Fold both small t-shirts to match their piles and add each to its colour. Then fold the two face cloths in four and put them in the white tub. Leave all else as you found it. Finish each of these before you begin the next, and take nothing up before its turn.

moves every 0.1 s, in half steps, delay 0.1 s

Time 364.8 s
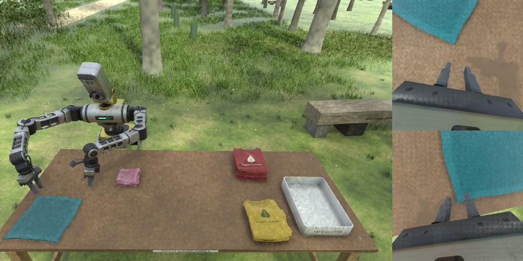C533 R300749479518598495497495400031e262692549 L364741484481598494486504599032e419694541

R496526499498498499500 L436554464493524496500
R495536496 L451568469495518496500
R497538497497500501500 L473564479496510499500
R497532497 L489548488
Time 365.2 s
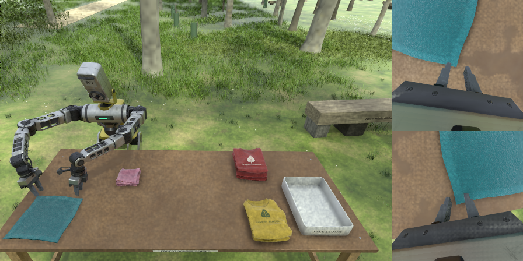C533 R299755478518598494498494400031e261695549 L351753477483598493502508600032e400701541

R498518499498500499500 L500526494
hold
L500500500
hold
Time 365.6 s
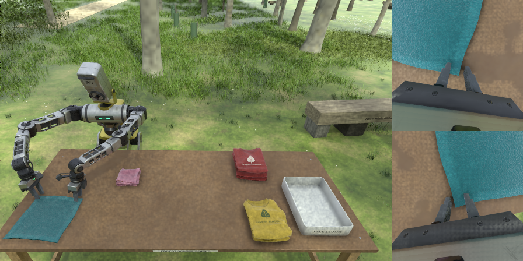C533 R299759478518598492498493400031e261696549 L351758476482598492503509600032e399703542

R500502500 L500500500
R500506500 L500506500
R503512499 L498514499
R503516499 L496518499
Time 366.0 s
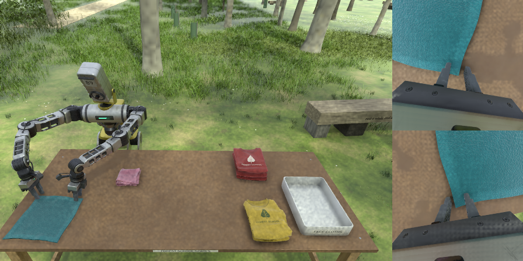C533 R299760478518598492498493400031e261697549 L351760476482598492503509600032e399703542

R503516499 L496516499
R503512499 L498514499
R503508499 L499510497
R502510501 L499510497
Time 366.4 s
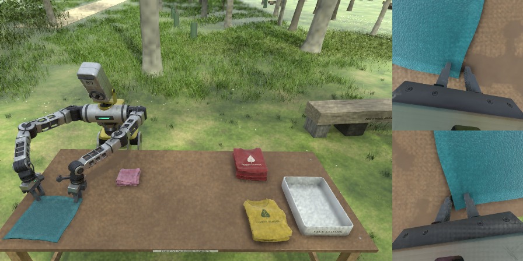C533 R299762478518598492498492400031e262698548 L350761476482598492503509600032e397704542

hold
R500510500 L498508499
R500510500502500501494 L499508497500500500493
R501510498 L499508496
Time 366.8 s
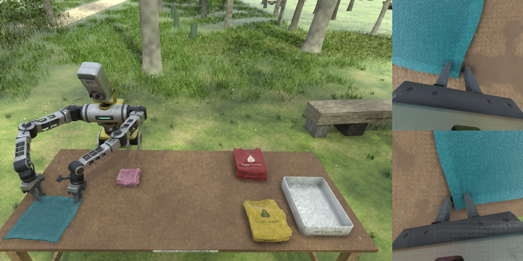C533 R299762478518598492498492400027e262698548 L350761476483598492503509600026e397705542

R501510496500500500492 L500506494500500500490
R499510496 L500506494500500500490
R499510496502500501490 L500508494500500500493
R500510494502500501490 L499508491
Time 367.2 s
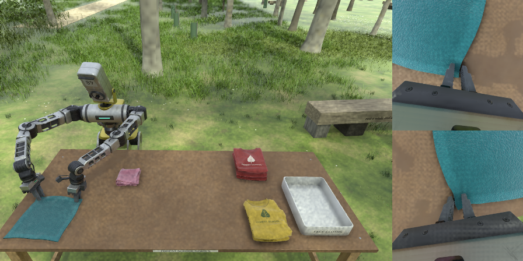C533 R299762477518598491498492400012e262698548 L350761475483598492503509600011e394705543

R500510494502498501494 L499508491500500500495
R501510492502498501494 L500508494500500500495
R499514491502500501500
R497514495
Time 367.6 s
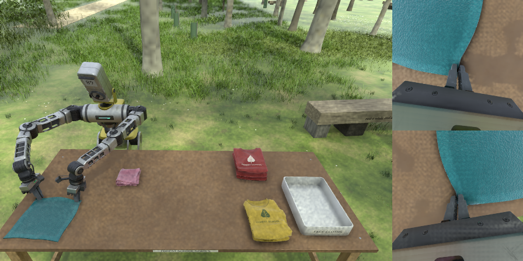C533 R300761476517598492498492400005e264698547 L350761474482598491503510600006e390705544

hold
R498514499500500500490
hold
hold
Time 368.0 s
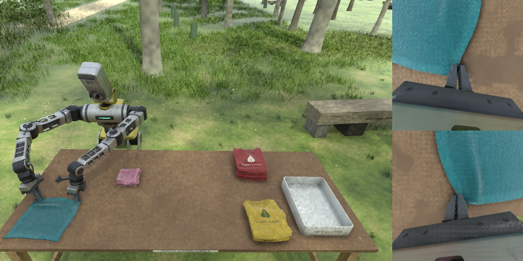C533 R300761475518598490498491400003e264698547 L350761474482598491503510600006e390705544

hold
Le477506507
Le477506507
R496516505 L500508500
R498510514 L502502507
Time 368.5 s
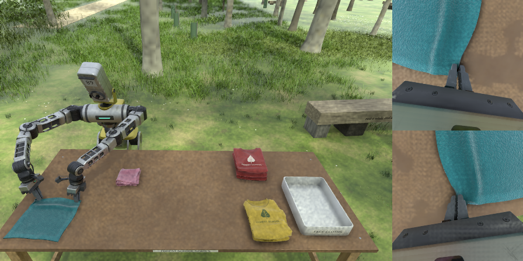C533 R300761475518598490498490400003e264698547 L350761474482598491503510600006e390705544

R497502522506500502500 L503494518503498499500
R500494534 L504488533504498499490
R501486549504498501500 L505480548504498501500
R503478560504498501500 L507476561504496501500
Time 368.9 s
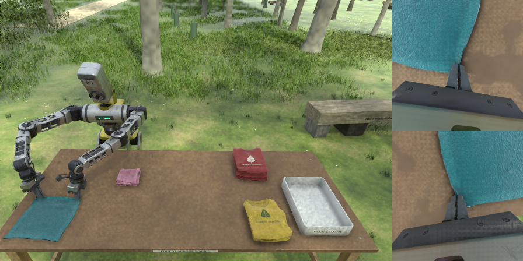C533 R300760480517598492498493400002e259696550 L350759479483598492502508600003e405702541

R506476565504498499500 L509476570
R507480570506498500500 L509480575504498499500
R506482571506498500500 L507482576506498500500
R504482571506498500500 L504482577506498500500
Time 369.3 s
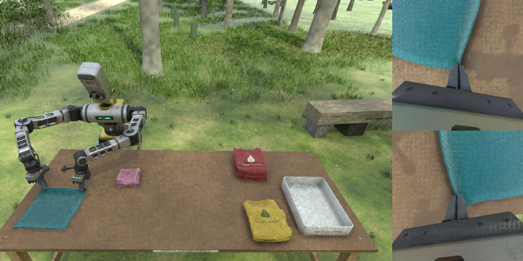C533 R302754496517598496500496400002e251694557 L352754496483598495500506600003e420699541

R502480570506498500500 L503480575506498500500
R500478571 L501476574506498500500
R500476571504498499500e471486537 L501476574506498500500
R500474571506498500500 L499476573506500500500
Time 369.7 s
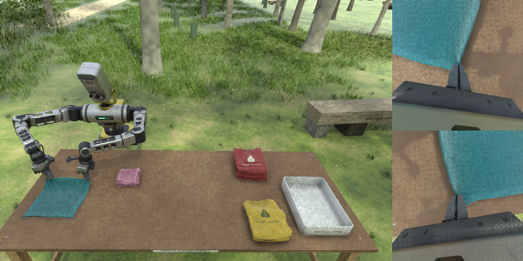C533 R302750509517598499501498400002e244692565 L353750509483598497498502600003e428695542

R500472571508498501500 L499474573506500500500
R498474571 L497474573506500500500
R498472571506500500500 L498472571506498500500
R498472571508500501500 L498472571506498500500
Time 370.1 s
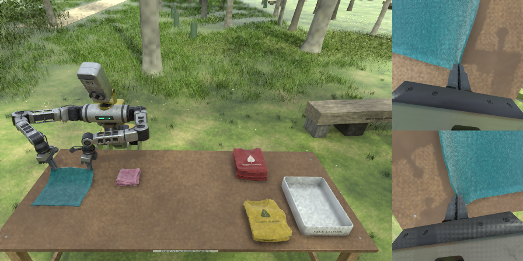C533 R302744527517598503501503400002e239691573 L353743527482598502498498600003e432692543

R498470571508498501500 L497472573509500499500
R498470571508498501500 L499470573509500499500
R498468571508500501500 L500470571508500501500
R497472566508500501500 L498472565508500501500
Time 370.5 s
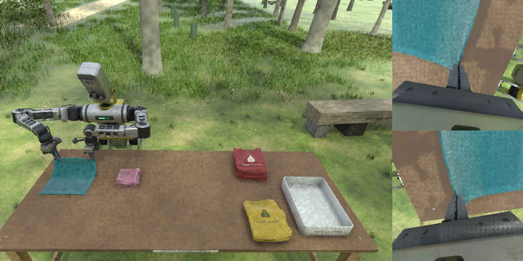C533 R302737542517598508502508400002e235691580 L352737542483598507498493600003e434689545

R498478552508500501500 L498478552508500501500e499482504
R500486534 L497484535506500500500
R501492517 L501492517
L501498504
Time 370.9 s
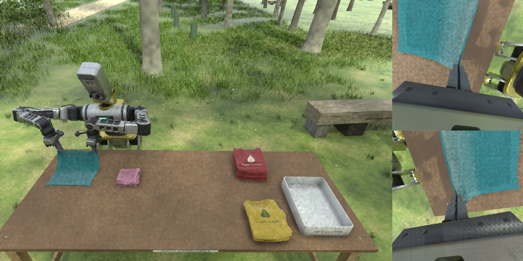C533 R301734550517598512502511401002e233691584 L352733550482598510498489599003e434686545

R500500500502500501500
hold
hold
hold
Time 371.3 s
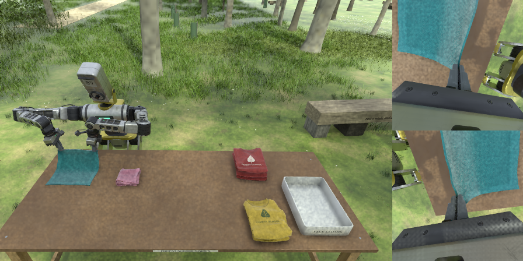C533 R302734550517598512502512401002e233691583 L352734550482598510498489599003e434686545

hold
R498498487503500499500 L500498487504500499500
R499498470504498499500e510486482 L498498474506500500500
R500498456506498500500 L499498460508500501500
R499498445508500501500 L500498449508500501500
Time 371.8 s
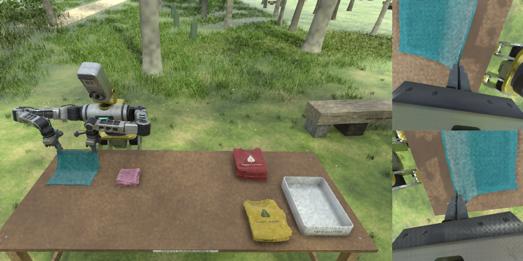C533 R301733544517597515502515401002e235689580 L352733545482597514498485599003e433687545

R498502441508500501500 L498500442508500501500
R498504441508500501500 L498504441508500501500
R498508442506500500500 L498510442508500501500
R498512442506500500500 L498514442506500500500
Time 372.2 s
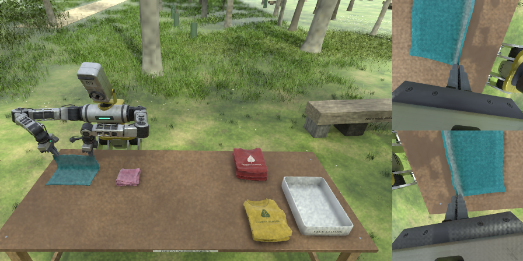C533 R301734533517596521502520402002e240688571 L351733535482596520498480598003e430690543

R497518444508500501500 L498518442506500500500
R499520445508500501500 L497520444506500500500
R499526447506500500500 L496526448508500501500
R497532451506500502500 L497530451506500500500
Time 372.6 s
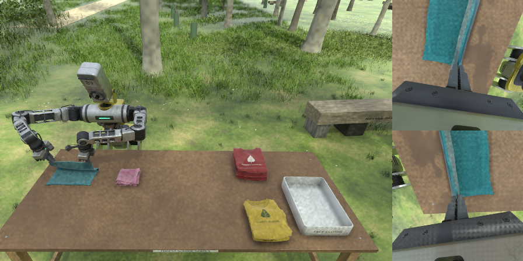C533 R301737521517595526502526403002e247689562 L351738523482595525498474597003e423694541

R497538453506500502500e533506464 L499536453506500500500
R498540455506500500500e532510466 L500540456506500500500
R499542458508500501500e534516467 L499544458508500501500
R500544462508500501500e537518466 L498546461508500501500
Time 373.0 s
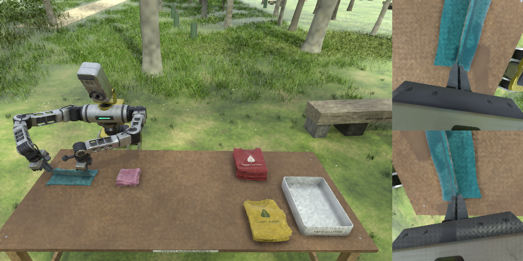C533 R300746511517594531502531405002e254691555 L350745513482594530498469595003e416699540

R500548466508500501500 L499548466509500499500
R501548473508500501500 L501548473507500498500
R500542481 L500542481506500500500
R499530489504500501500 L501530490
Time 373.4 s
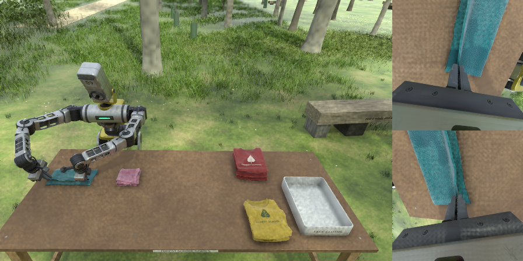C533 R300756504516591537502537407002e261696549 L350756506482591536498463593003e407705541

R499516496 L501516496
hold
hold
R499494497498498499513 L499496496498500499513
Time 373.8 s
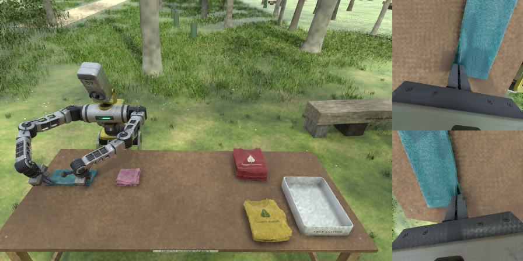C533 R300758504516591538502538407002e262697548 L350758505482591537498462593003e406706541

R501486492494498498523 L501488490496502501522
R505462485485504499500 L510462482487498500500
R512440483480510504500 L525438476480494498503
R521436494482518509500 L539434483482488496500
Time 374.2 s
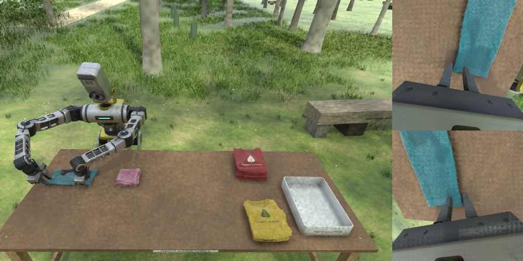C533 R301749501516595527498528404025e260693550 L353749501482595526496473596028e410701540

R528450505489526513504 L549446493489482494500
R530464510494532513500 L553460499493478496500
R534472513496534513500 L552468500495476496503
R534482513496534513500 L550478502497476495500
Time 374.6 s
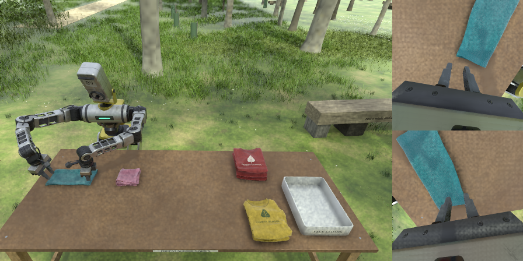C533 R307742503512597520476522405029e259687552 L363742501482596519481478596031e424695541

R535490514496532511503 L548486501497476495500
R537496514497534510500e514478496 L547492503497474495500
R540500513496534511500 L546492507498474493504
R540500513496534511500 L545494511500472494500
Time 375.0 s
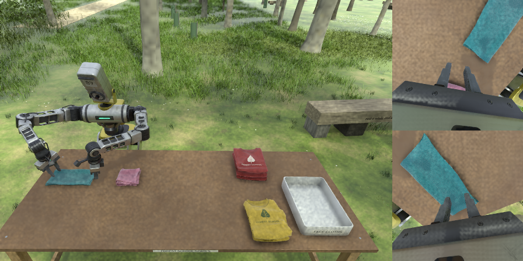C533 R315741506508599514452516414032e262683551 L373739501483598514463481591035e434693544

R542500514497534510500 L543496510500472494500
R544502514497534510500 L542496512500470494500
R544502514495534509504 L542496514500470494503e540484519
R544500514496534507500 L543496516501468492500
